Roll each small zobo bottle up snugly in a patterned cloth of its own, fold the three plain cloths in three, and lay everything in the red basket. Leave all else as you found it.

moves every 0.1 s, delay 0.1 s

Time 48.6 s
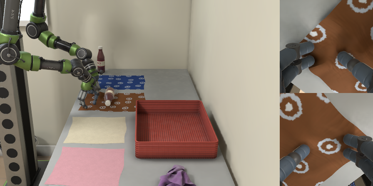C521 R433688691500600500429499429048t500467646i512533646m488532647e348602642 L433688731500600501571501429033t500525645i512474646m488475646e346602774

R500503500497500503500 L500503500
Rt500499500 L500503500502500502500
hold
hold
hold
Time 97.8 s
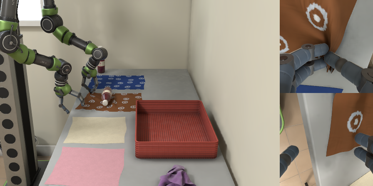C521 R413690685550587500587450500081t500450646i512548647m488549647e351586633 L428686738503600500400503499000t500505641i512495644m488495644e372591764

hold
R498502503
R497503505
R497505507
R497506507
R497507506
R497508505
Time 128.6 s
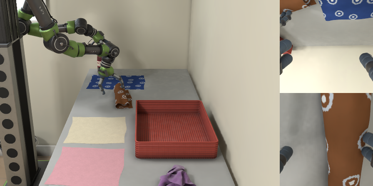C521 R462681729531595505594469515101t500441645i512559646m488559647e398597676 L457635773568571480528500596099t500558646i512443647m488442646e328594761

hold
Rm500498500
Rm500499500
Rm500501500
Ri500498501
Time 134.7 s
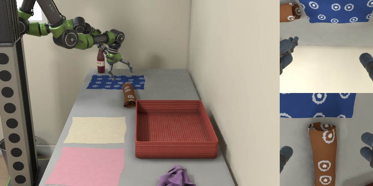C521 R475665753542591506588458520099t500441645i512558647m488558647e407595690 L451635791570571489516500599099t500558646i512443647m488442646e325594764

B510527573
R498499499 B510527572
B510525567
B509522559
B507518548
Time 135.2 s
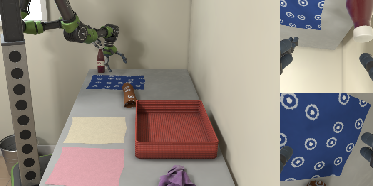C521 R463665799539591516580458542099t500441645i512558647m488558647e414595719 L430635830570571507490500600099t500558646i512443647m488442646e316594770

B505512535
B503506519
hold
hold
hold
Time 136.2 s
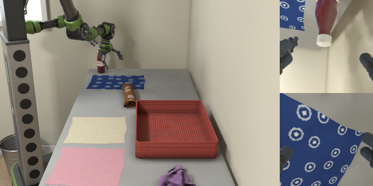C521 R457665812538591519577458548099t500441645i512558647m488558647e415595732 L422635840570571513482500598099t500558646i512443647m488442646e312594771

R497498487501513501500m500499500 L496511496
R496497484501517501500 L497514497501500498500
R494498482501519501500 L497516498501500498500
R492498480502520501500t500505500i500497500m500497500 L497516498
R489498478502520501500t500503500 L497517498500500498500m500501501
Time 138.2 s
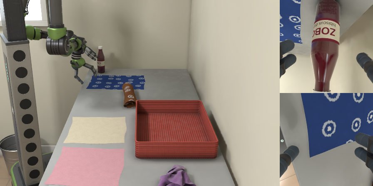C521 R419679768550586500586450500082t500450645i512549647m488549647e397604685 L422661840573567514482500598090t500554646i512447646m488448647e314596773

R484525489 L505508501
R491516494 L503504501
L501502500
hold
R499501499
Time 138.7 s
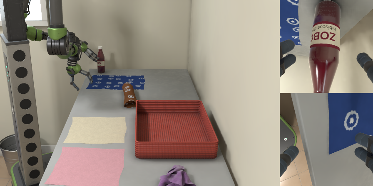C521 R414687764550587500587450500082t500450645i512549647m488549647e398604682 L424664840573567514482500598090t500554646i512447646m488447647e316597775

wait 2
L504503500t500499500i500502500m500502500
L508506500t500493500i500507500m500506500
L512510501t500496500i500504500m500504500
L514511501t500494500i500505500m500505500
L515512501t500485499i500513500m500512500
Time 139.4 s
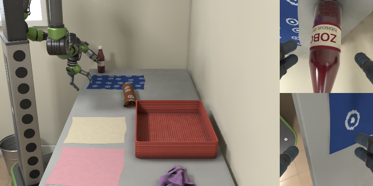C521 R414687764550587500587450500082t500450645i512549647m488549647e398604682 L426665840573567514482500598082t500550646i512451646m488451647e318598776

L515512501t500499500i500502500m500501500
L515512501t500493499i500507500m500507500
L513511501t500505500i500497500m500497500
hold
L504503500t500504500
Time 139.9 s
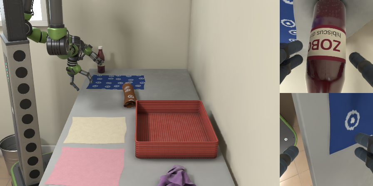C521 R414687764550587500587450500082t500450645i512549647m488549647e398604682 L432670841573567513482500598067t500542645i512458647m488458647e323600781

hold
hold
hold
Lt500495500i500505500m500505500
hold
Lt500495500i500505500m500505500
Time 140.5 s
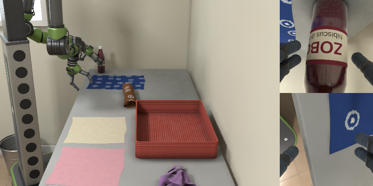C521 R414687764550587500587450500082t500450645i512549647m488549647e398604682 L433671841573567513482500598072t500545645i512456647m488456647e324600781

Lt500495500i500505500m500505500
Lt500495500i500505500m500505500
Lt500495500i500505500m500505500
Lt500495500i500505500m500505500
Lt500495500i500505500m500505500
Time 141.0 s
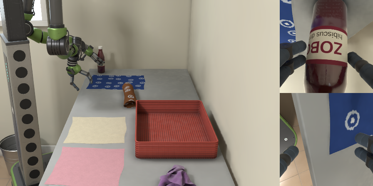C521 R414687764550587500587450500082t500450645i512549647m488549647e398604682 L433671841573567513482500598057t500537645i512464647m488463647e324600781

Lt500495500i500505500m500505500
Lt500501500i500505500m500505500
Lt500501500i500499500m500505500
Li500499500m500505500
Li500501500m500501500
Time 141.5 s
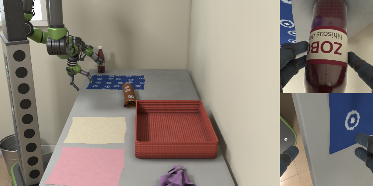C521 R414687764550587500587450500082t500450645i512549647m488549647e398604682 L433671841573567513482500598050t500535646i512467647m488470647e324600781

Lt500492499i500507499m500505499
Lt500484496i500513497m500511497
Lt500479494i500516496m500515495
Lm500515496
Lt500481495i500517496m500515496
hold
Lm500515496
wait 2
L500493499
L500487499
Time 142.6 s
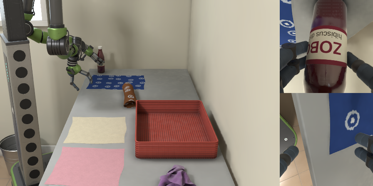C521 R414687764550587500587450500082t500450645i512549647m488549647e398604682 L433671841573567513482500598044t500532644i512469646m488473646e324601781

L502479497498499501500
L503475495496497502500
L506476490492495505500
L508481485488492507500
L511486481485491509500
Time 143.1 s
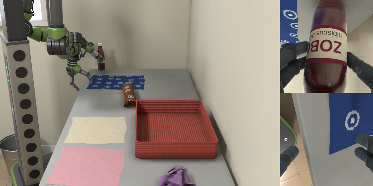C521 R414687764550587500587450500082t500450645i512549647m488549647e398604682 L434665840571569513479503598044t500532644i512469646m488473646e323600782

L513490479484490510500
L514493479483490511500
L513494478483489512500
L513495477482489512500
L512495477483489512500
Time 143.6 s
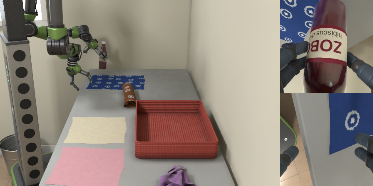C521 R414687764550587500587450500082t500450645i512549647m488549647e398604682 L439661832560580506464520591044t500532644i512469646m488473646e330602787

L512497476483490511500
L512499476483490511500
L511501474483490512500
L511502473482489512500
L511504472483489512500
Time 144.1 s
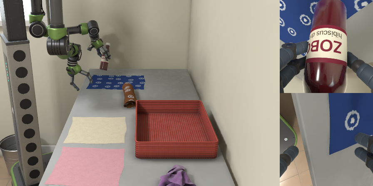C521 R414687764550587500587450500082t500450645i512549647m488549647e398604682 L444661823546588494447533578044t500532644i512469646m488473646e343604792

L510506471483489511500
L510507471483489511500
L509508472483489511500
L509509473483489511500
L508510473483489511500
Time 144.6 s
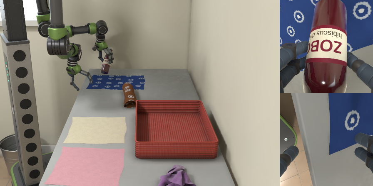C521 R414687764550587500587450500082t500450645i512549647m488549647e398604682 L448664811535591479431540560044t500532644i512469646m488473646e356604795

L508511475483489511500
L507511476483489511500
L507511479483489511500
L506511480483489511500
L505510483483489512500
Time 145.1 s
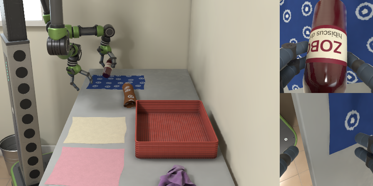C521 R414687764550587500587450500082t500450645i512549647m488549647e398604682 L451669801525589462417540539044t500532644i512469646m488473646e368602797

L505509485482489512500
L504508487483489511500
L504507488483489511500
L503508490484489510500
L503510490484490510500
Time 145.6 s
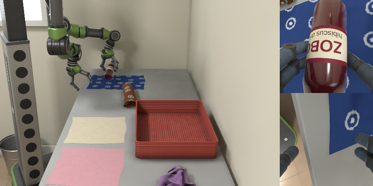C521 R414687764550587500587450500082t500450645i512549647m488549647e398604682 L453674794519582445407533516044t500532644i512469646m488473646e379599801

L502516492486491509500
L502520494489493507500
L501521496
L500519498
L499514499
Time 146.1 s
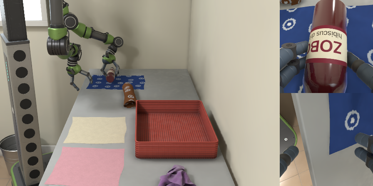C521 R414687764550587500587450500082t500450645i512549647m488549647e398604682 L455680791517572433403523500044t500532644i512469646m488473646e390594806

L499508500
L499504500
L499502500
L499502500
L499502500
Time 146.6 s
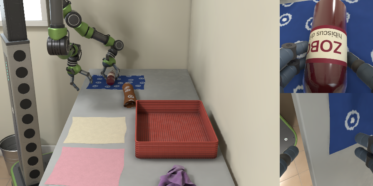C521 R414687764550587500587450500082t500450645i512549647m488549647e398604682 L455684791517572433403523500044t500532644i512469646m488473646e394591807

hold
hold
hold
hold
L499499499t500491498i500509498m500508498
Lt500501500i500501500m500501500
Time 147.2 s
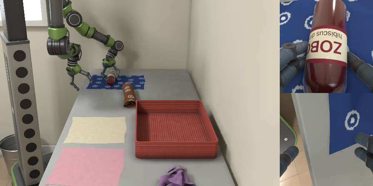C521 R414687764550587500587450500082t500450645i512549647m488549647e398604682 L455686791517572433403523500044t500532644i512469646m488473646e395591808

Lt500501500i500498500m500498500
Lt500502500i500497500m500497500
Lt500502500i500496500m500496500
Lt500507500i500492500m500489500
Lt500512500i500490500m500484500
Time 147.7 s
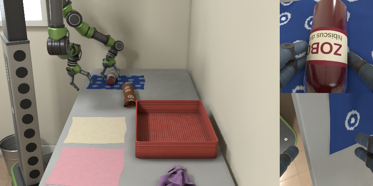C521 R414687764550587500587450500082t500450645i512549647m488549647e398604682 L455685791517572433403523500052t500536645i512466646m488469646e395591808

Lt500508500m500488500
Lm500494500
Lt500500501m500499500
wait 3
L499493501501499499500
L499485504502499498500t500501500i500499500m500499500
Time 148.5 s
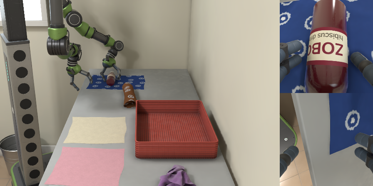C521 R414687764550587500587450500082t500450645i512549647m488549647e398604682 L455685791517572433403523500071t500545646i512457646m488456647e395591808

L499474507504499496500
L498465511506499494500i500498500
L496464516509497493500t500501500
L493468521511496492500t500502500i500498500m500499500
L485477525513495492500
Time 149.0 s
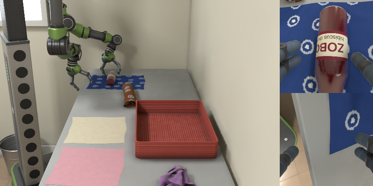C521 R414687764550587500587450500082t500450645i512549647m488549647e398604682 L455676794522575438404528500073t500546646i512455646m488455647e383597804

L477485528515494492500m500498500
L468491528516494493500i500499500
L462494528516493494500t500501500i500499500
L459495526516493495500
L458497525517493495500t500501500i500498500m500499500
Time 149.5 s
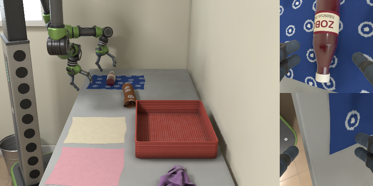C521 R414687764550587500587450500082t500450645i512549647m488549647e398604682 L448670804533582454407537499076t500547646i512454646m488454647e364603799

L460500522517493495500
L463504519517493494500t500501500m500498500
L465508516516493494500
L466513514516492495500t500502500i500499500
L465519513515492495500
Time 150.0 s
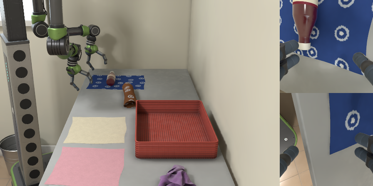C521 R414687764550587500587450500082t500450645i512549647m488549647e398604682 L431671815544588480411545499079t500548646i512452646m488452647e344604791

L465525513514492495500
L466531510511494496500
L470534508
L477532505
L485526503
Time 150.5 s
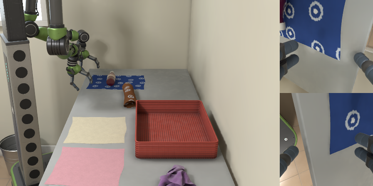C521 R414687764550587500587450500082t500450645i512549647m488549647e398604682 L418681820550587499413550499081t500550646i512452646m488452647e330602784

L492516501
L496508500
hold
hold
hold
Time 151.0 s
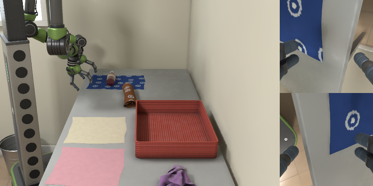C521 R414687764550587500587450500082t500450645i512549647m488549647e398604682 L414688821550587500413550499081t500550646i512452646m488452647e329602783

R500503499 L500503499
R501506499 L501506498
R501510499 L502509497
R501512499 L501511497
R500513499 L501512498
R500513499 L500512498
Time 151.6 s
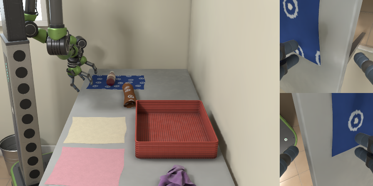C521 R414690764550587500587450500082t500450645i512549647m488549647e398604683 L414690821550587500413550499081t500550646i512452646m488452647e330602784

R500512499 L500512498
R499511499t500501500 L499510499
R499508500501500499500i500499500m500499500 L499507500
R497504500501500498500t500502500i500498500m500497500 L498504500500500499500i500501500
R496502501500500497500t500505500i500496500 L496502500500500497500t500496500i500504500m500504500
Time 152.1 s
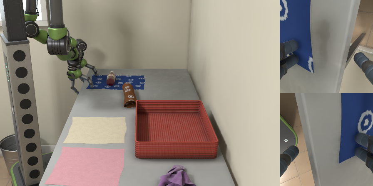C521 R414694764550587500587450500082t500450645i512549647m488549647e398604685 L415695820550587500413550499081t500550646i512452646m488451647e331603785

R495501501500499496500t500503500i500497500m500497500 L494502501500500496500t500498499i500504500m500504500
R494501502500500495500t500504500 L492501501500500495500t500495499i500505500m500505500
R492500502500500495500t500511499i500490500m500490500 L491501502500500495500t500486499i500513500m500513500
R491500502500500494500t500502500i500495500m500495500 L490501502500500494500t500497500i500505500m500506500
R491500502500500494500t500502500i500495500m500495500 L490501502500500494500t500492500i500508500m500508500
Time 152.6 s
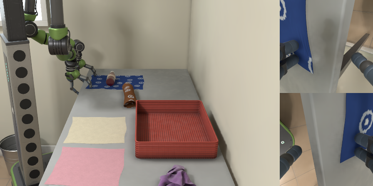C521 R413695764554584500584446500076t500455645i512548647m488549647e399604686 L413695821554584500416554499076t500546645i512453646m488452646e329602782

R491501501500500493500t500501500i500499500m500499500 L489502501500499493500t500502500i500503500m500504500
R491500502500500493500t500508500i500495500m500495500 L490501502500499493500t500499500i500505500m500505500
R491500502500500493500t500502500i500497500m500497500 L490501502500500493500t500499500i500501500m500501500
R491500502500500493500t500502500i500495500m500495500 L490500502500500493500t500493500i500504500m500504500
R491500502500500493500i500495500m500495500 L490500502501500493500t500498500
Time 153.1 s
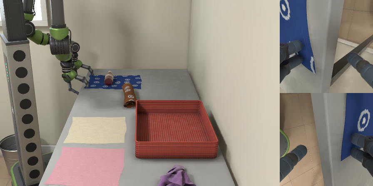C521 R409695765563578500578437501062t500463645i512542647m488542647e400604688 L409695822563578500422563499064t500539645i512458646m488457646e326600777

R491500502500500493500t500502500i500495500m500495500 L491500502501500493500t500498500i500505500m500505500
R492501502500500493500i500495500m500495500 L492500501i500505500m500505500
R492501502500500493500t500503500i500498500m500498500 L495500501500500496500i500505500m500505500
Rt500511498i500492499m500492499 Lt500497500i500502500m500502500
R496500501t500502500i500498500m500498500 Lt500491499i500506500m500506500
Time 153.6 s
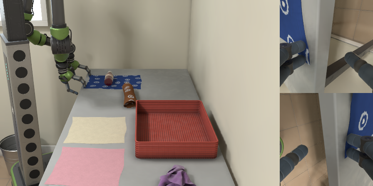C521 R406695766570572500572430500056t500464645i512537647m488537647e399604692 L406695822569573500427569500056t500536645i512462646m488462646e325599772

Rt500498500i500498500m500498500 Lt500498500i500502500m500502500
Lt500503500i500503500m500502500
Rm500498500 Lt500505501i500503500m500502500
hold
Rm500497500 Li500504500m500503500
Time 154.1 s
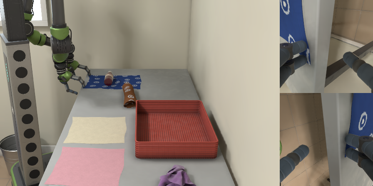C521 R405695766572570500570428500052t500465645i512535647m488536647e399604693 L406695823570571500429570500054t500535645i512464647m488464646e325599772

hold
R501500499 Li500505500m500504500
hold
R501501499m500496500 Li500505499
Li500505499m500504500
Li500506499
Rm500496499
Lm500504500
R500498500500500501500t500498500i500501500m500497499 L499500499500499501500t500501500i500504500m500503500
R500495499501500503500 L499497498500497501500
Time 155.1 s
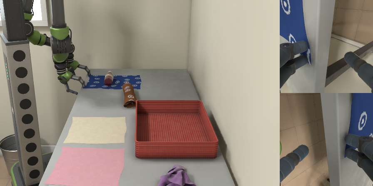C521 R405695766572570500570428501052t500465645i512534647m488535647e399604693 L406695823570571500429570500053t500535646i512465647m488465647e325599772

R501493499501500505500t500496501i500504500m500501500 L500495497500494502500t500503500i500502500m500501500
R502493499501500507500i500503500m500503500 L500494497500493504500m500500499
R503494499500500508500t500496500i500505500m500506500 L502494496500492505500t500504500i500497500m500495500
R505496498500500509500t500497500i500503500m500505500 L504496496500493507500i500494500
R507498497500500509500t500496500i500505500m500506501 L506498496499494508500t500505500i500492500m500493500
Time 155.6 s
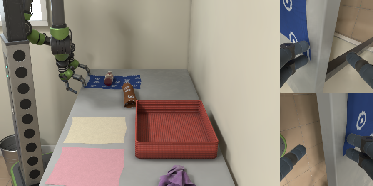C521 R406693766567574501574433500058t500461646i512538647m488536646e400604690 L406694822567574505426568495055t500538646i512467647m488465647e323599773

R509499498500499509500i500503500 L508498496499496509500
R510500498500500508500t500493500i500507500m500507500 L509499496499496510500t500506500i500492500m500493500
R510501497500500508500 L509500496499497510500t500505500m500494500
R508504497500500506500m500505500 L507503497499497508500t500505500i500495500m500495500
R506509498500500504500 L504508497i500497500m500497500
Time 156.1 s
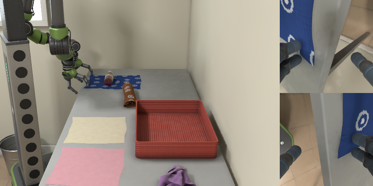C521 R409693765557582500582443500075t500453646i512545647m488545647e399604686 L409693820556582509419557488073t500546646i512455647m488455647e324600779

R502510499t500500499m500501500 L501511498t500501500i500499500m500499500
R499508500500500499500t500501500 L499508499
R497504500500500498500t500502500i500497500m500498500 L496505499500499498500t500498500i500503500m500502500
R495503500500500496500t500509500i500491500m500491500 L494504499500498497500t500489499i500510500m500510500
R494502500500500495500t500504500i500494500m500495500 L493503499501497496500t500496500i500506500m500505500
